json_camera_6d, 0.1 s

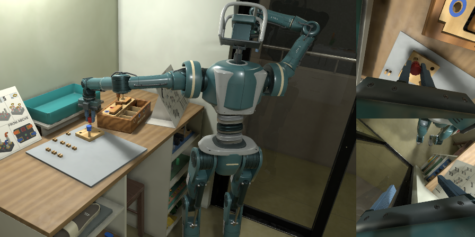R 401 -387 1800, -8 90 43, -88 14 -46, 110. L -480 5 1741, -8 90 43, 97 17 -18, 24. Base. Camera 869, 7 -90 -43
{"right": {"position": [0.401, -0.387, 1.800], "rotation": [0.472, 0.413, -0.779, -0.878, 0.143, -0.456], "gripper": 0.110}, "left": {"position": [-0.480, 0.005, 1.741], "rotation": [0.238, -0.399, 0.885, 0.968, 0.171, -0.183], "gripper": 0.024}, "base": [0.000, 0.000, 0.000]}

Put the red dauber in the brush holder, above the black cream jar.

{"right": {"position": [0.401, -0.387, 1.800], "rotation": [0.472, 0.413, -0.779, -0.878, 0.143, -0.456], "gripper": 0.110}, "left": {"position": [-0.480, 0.003, 1.739], "rotation": [0.238, -0.400, 0.885, 0.968, 0.172, -0.183], "gripper": 0.000}, "base": [0.000, 0.000, 0.000]}
